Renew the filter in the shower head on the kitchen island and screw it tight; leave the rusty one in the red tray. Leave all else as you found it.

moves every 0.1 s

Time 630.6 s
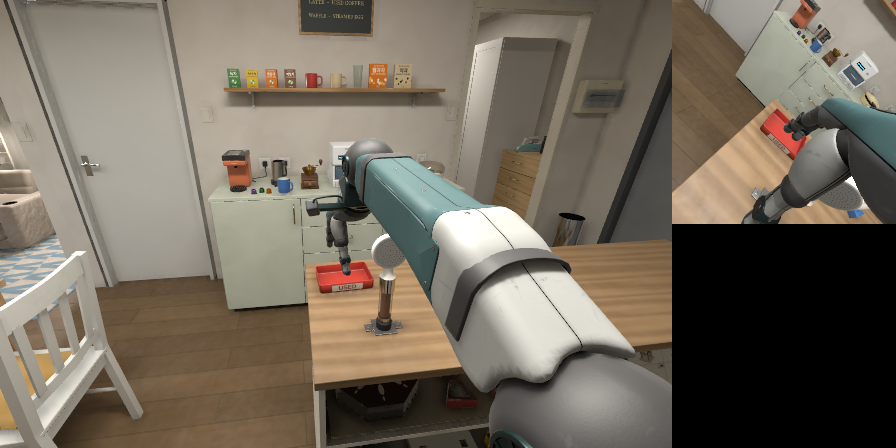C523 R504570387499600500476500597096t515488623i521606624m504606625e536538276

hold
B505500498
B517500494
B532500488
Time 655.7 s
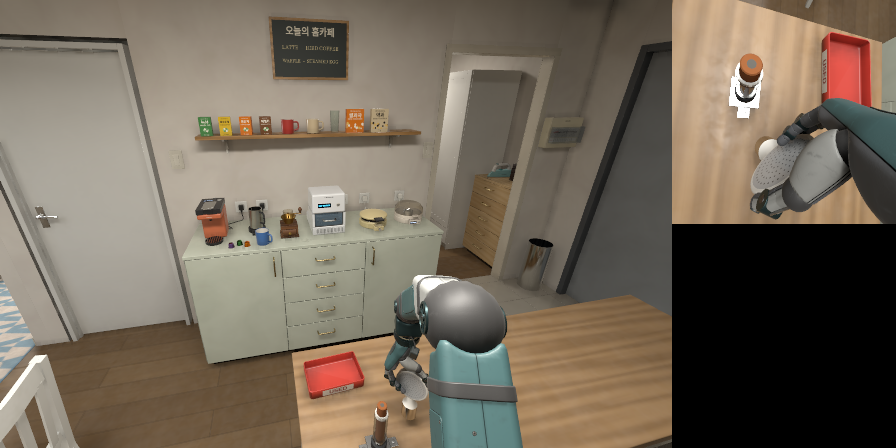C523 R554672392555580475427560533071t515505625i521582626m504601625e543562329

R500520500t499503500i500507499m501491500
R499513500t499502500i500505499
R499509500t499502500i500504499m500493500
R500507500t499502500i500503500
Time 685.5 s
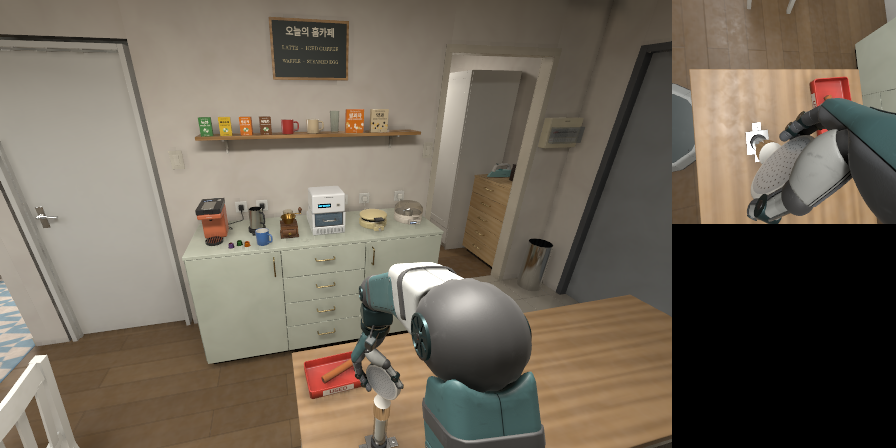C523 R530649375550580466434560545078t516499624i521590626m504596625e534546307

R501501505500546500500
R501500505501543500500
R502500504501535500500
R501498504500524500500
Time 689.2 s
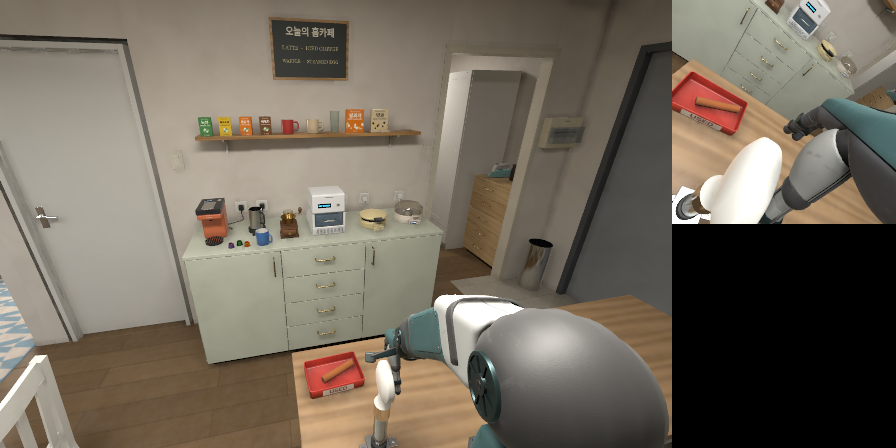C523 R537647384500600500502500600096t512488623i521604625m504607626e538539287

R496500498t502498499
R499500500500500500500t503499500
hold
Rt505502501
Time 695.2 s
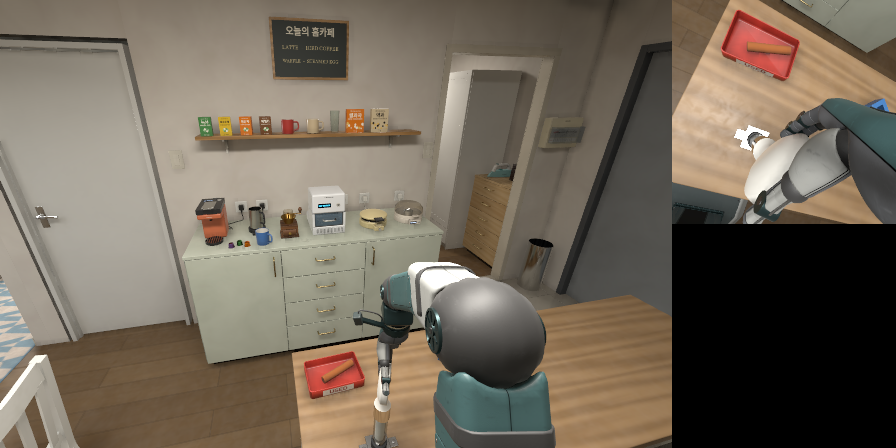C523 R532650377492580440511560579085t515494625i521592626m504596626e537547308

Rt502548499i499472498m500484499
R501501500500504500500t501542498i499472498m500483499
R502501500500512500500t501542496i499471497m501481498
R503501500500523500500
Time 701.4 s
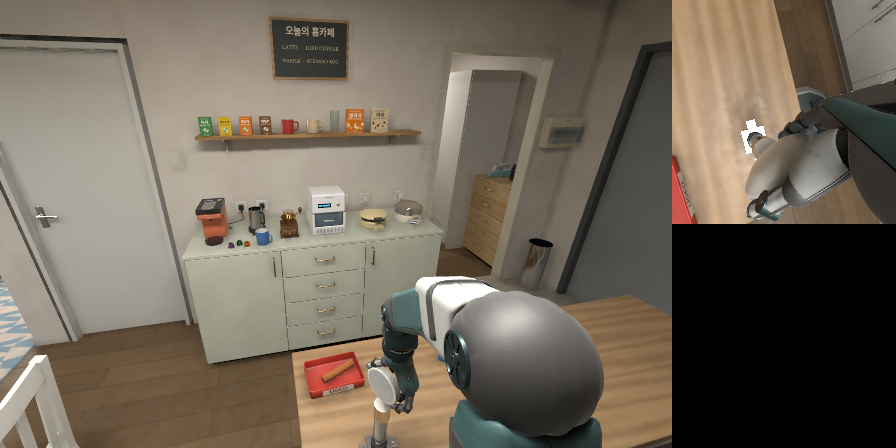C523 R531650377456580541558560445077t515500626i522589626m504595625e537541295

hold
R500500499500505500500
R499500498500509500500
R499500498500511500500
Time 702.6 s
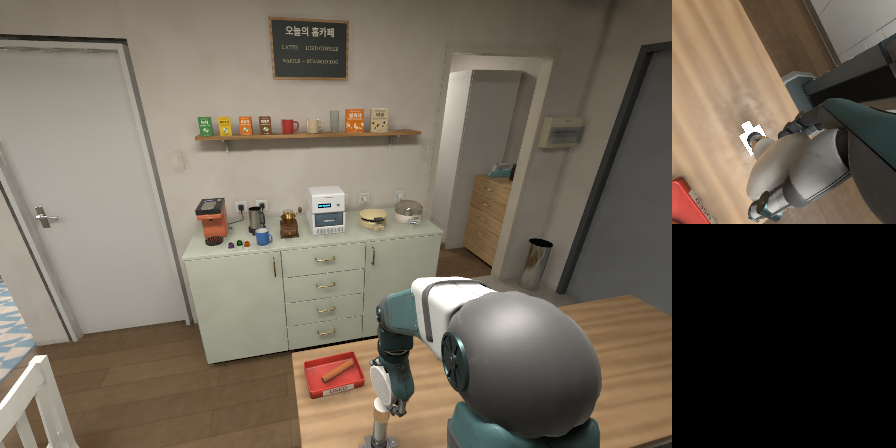C523 R531650377470580551540560431077t513499625i523589626m505595626e536541295

R498500499501511500500
R498500499501512500500
R498500499500512500500
R498500499500512500500t510541498m500482499
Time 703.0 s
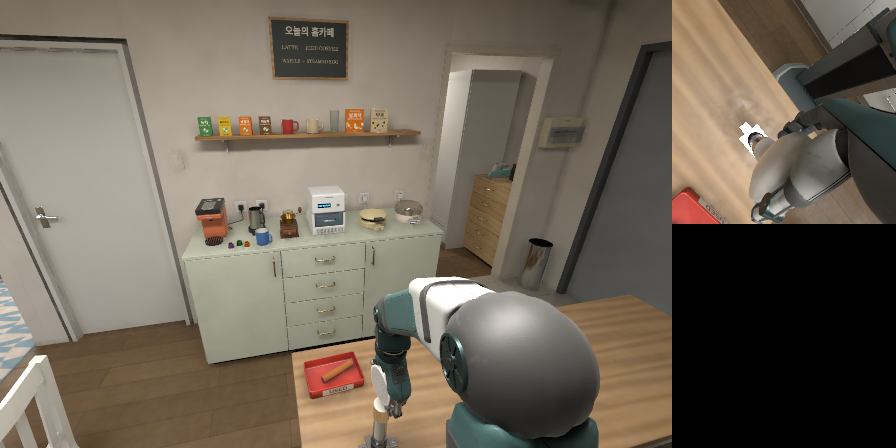C523 R531650377478580556529560425077t509499625i524588626m506595625e536541294

Rt513541498
Rt516541498
R498500499500503500500t518541498m498481499
hold
Rt520542498i494473497
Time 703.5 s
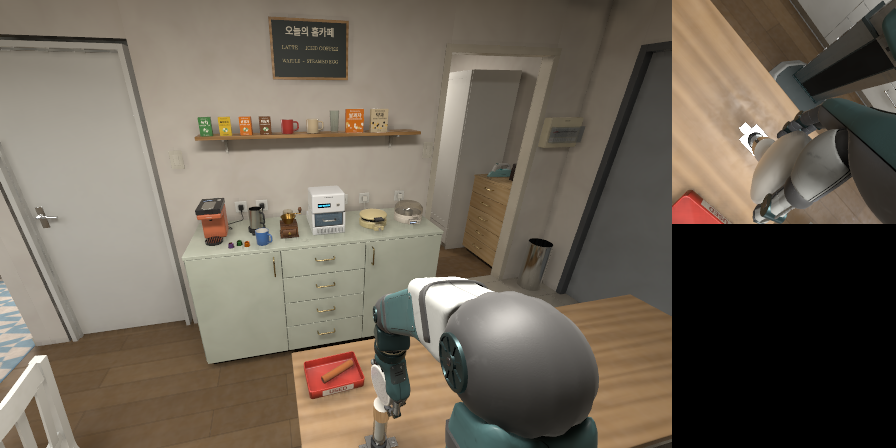C523 R531650377479580556527560425077t509500625i524588626m506595626e536541295

R497500499500507500500
R497500499500510500500t521542497
R497500499500509500500t523542497
hold
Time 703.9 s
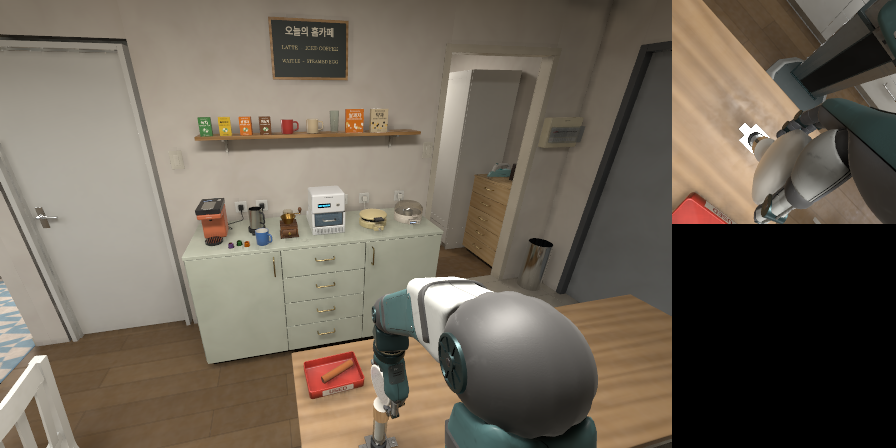C523 R531650377482580557524560424077t508500625i525588626m507595626e535541295

hold
R498500499500506500500t519532500i494477498m498486499
R498500499500507500500t507511502i497493500m499495500
Rt500499500i500501500m500501500
R498498498t500497500i500504500m500503500
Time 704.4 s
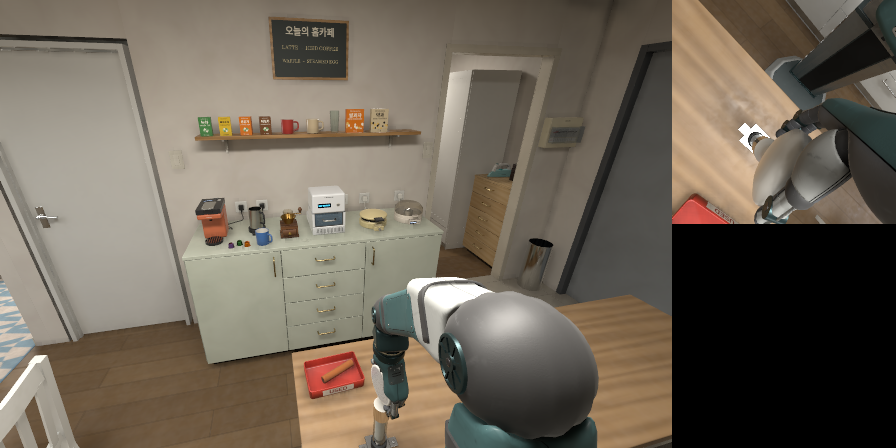C523 R531650377484580558521560423081t506497624i527589626m507597625e536541294

R499492494t501496499i499505500m500505500
R501484488t506493499i497513499m499510500
R503475482t507493499i495513498m498508500
R505469478500502500500t506494499i494513496
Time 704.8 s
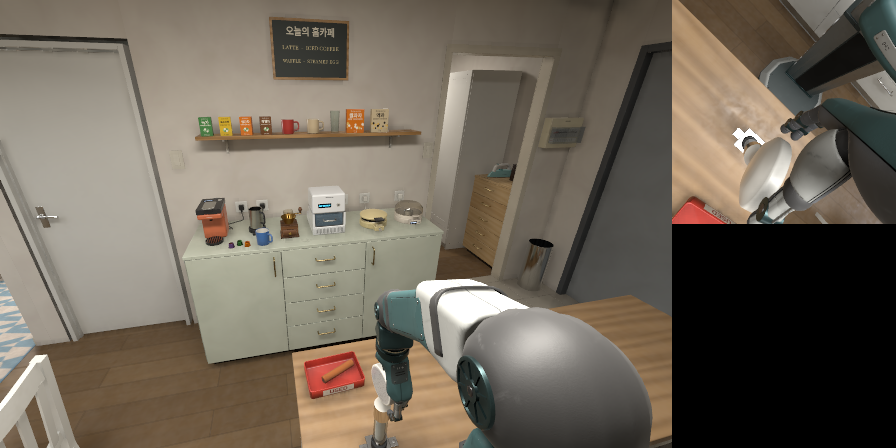C523 R532642371486580559519560423096t512490623i524603625m505606626e537539287

R506467476t504497499i496505498
R505468477t502499500i498501500
R504474481m499500500
R503481487
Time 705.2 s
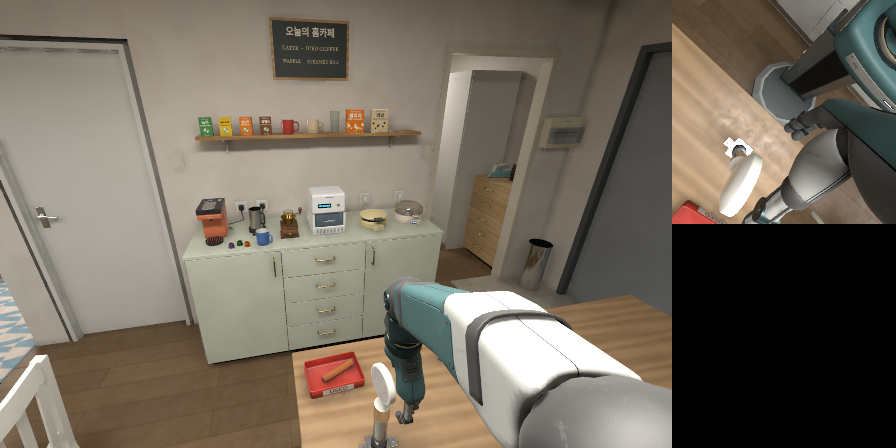C523 R534630362486580559518561423096t515488623i521606624m504606626e538537272

R502490494t501500500
R501497498
hold
hold
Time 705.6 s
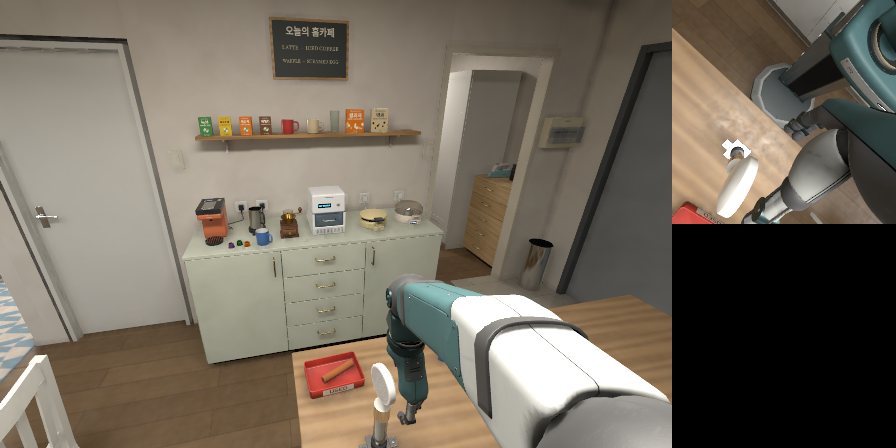C523 R535628361486580559518560422096t515488623i521606624m504606626e538537269

hold
hold
hold
hold
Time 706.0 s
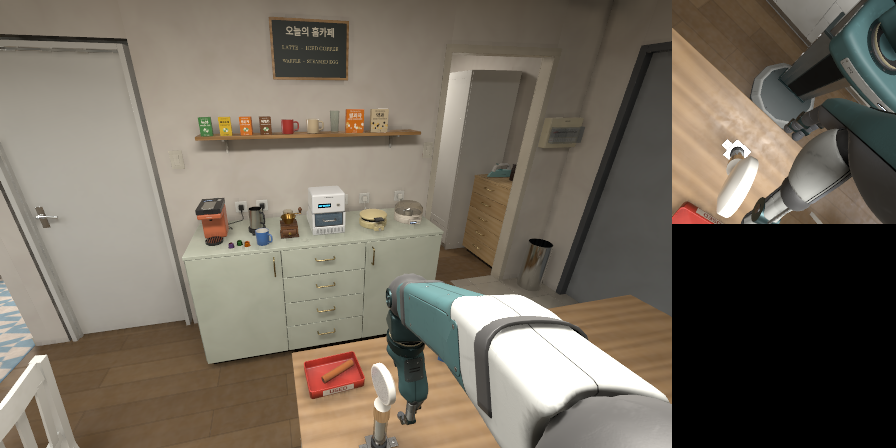C523 R535628361486580559518560422096t515488623i521606624m504606626e538537269

hold
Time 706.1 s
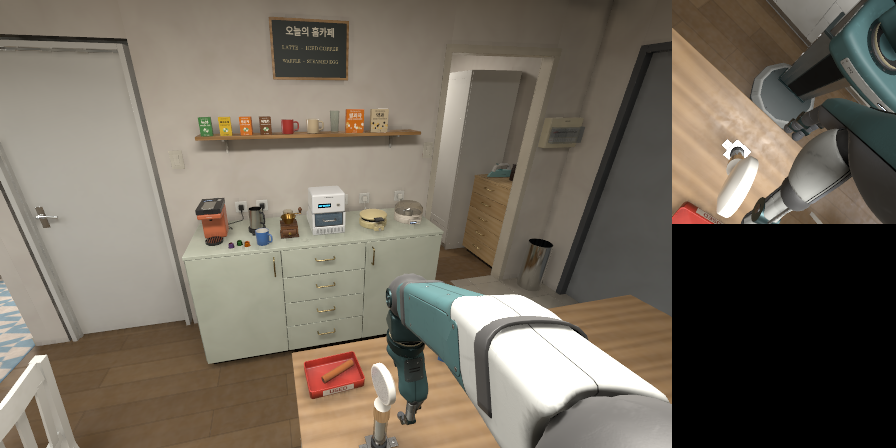C523 R535628361486580559518560422096t515488623i521606624m504606626e538537269

hold
hold
hold
hold
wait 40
done
